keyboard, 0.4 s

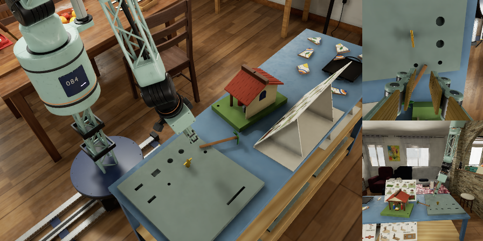R -65 893 778, 20 94 29, -53 -14 84, 29. Camera 1064, -8 72 69, 99 11 0

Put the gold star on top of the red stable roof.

> a38 f37 s49 q9 l10
